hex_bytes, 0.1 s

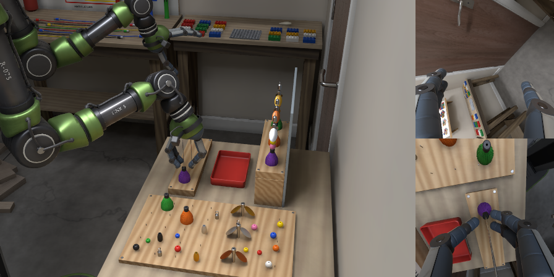R -70 755 1076, -7 100 2, -96 -7 26, 18, tips 0 -18 145, 12 18 147, -12 16 147. L -81 600 1487, 76 56 33, -52 83 -22, 126, tips 0 75 145, 12 -74 147, -12 -74 147. Base. Camera 826, -1 53 85, 100 1 0

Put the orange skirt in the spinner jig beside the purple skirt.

8038037D1800800800D92800800800800800800800800800800800800800800800000800800800800800800800800800800800800
